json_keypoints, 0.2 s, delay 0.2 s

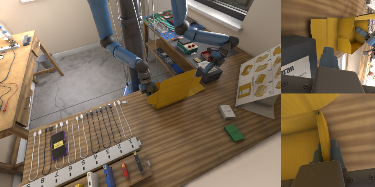R 467 -104 27, 54 2 -84, -2 -100 -4, 13. L 449 290 97, 17 -77 -62, -19 -64 74, 0. Base. Camera 882 -307 688, -59 19 -78, 38 92 -6
{"right": {"points": [402.3, -106.5, 127.8, 467.4, -87.8, 27.3, 466.6, -121.1, 26.1]}, "left": {"points": [428.2, 382.1, 170.5, 447.2, 283.5, 104.0, 451.1, 296.3, 89.1]}, "base": [0.0, 0.0, 0.000]}

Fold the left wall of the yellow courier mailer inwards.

{"right": {"points": [404.2, -134.9, 116.6, 467.7, -96.9, 21.1, 466.8, -123.9, 13.8]}, "left": {"points": [429.5, 377.3, 169.1, 448.6, 279.1, 102.1, 452.4, 292.0, 87.3]}, "base": [0.0, 0.1, 0.000]}
